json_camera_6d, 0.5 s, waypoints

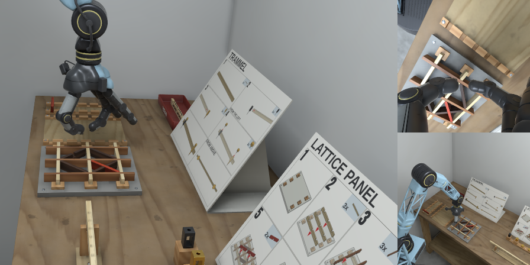R -280 -5 1296, -11 92 37, 68 -20 71, 17, tips 0 -21 158, 30 125 157, 0 19 160, -30 125 157. Camera 569, 11 -92 -38
{"arm": {"position": [-0.280, -0.005, 1.296], "rotation": [-0.730, -0.325, 0.602, 0.675, -0.204, 0.709], "gripper": 0.017, "thumb": [0.000, -0.021, 0.158], "index": [0.030, 0.125, 0.157], "middle": [0.000, 0.019, 0.160], "ring": [-0.030, 0.125, 0.157]}}

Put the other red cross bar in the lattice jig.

{"arm": {"position": [-0.368, -0.077, 1.449], "rotation": [-0.478, -0.377, 0.793, 0.871, -0.091, 0.482], "gripper": 0.017, "thumb": [0.000, -0.022, 0.159], "index": [0.030, 0.124, 0.157], "middle": [0.000, 0.018, 0.160], "ring": [-0.030, 0.125, 0.157]}}
